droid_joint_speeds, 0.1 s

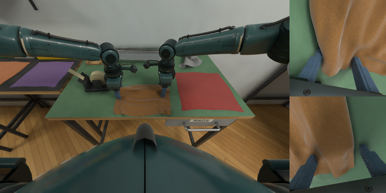R joints 104 22 -116 89 104 -70 -29, 490 -91 833, 1 0 -100, 100 0 1, 77. L joints 107 31 -118 101 99 -68 -26, 463 129 834, 3 0 -100, -100 1 -3, 52. Torso joints 303. Base. Head 0 50. Camera 106 0 1227, 64 0 -77, 0 -100 0

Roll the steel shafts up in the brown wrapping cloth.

[0.00, 0.00, 0.00, 0.00, 0.00, 0.00, 0.00, 0.30, 0.00, 0.00, 0.00, 0.00, 0.00, 0.00, 0.00, 0.53, 0.000, 0.000, 0.000, 0.00, 0.00, 0.00]
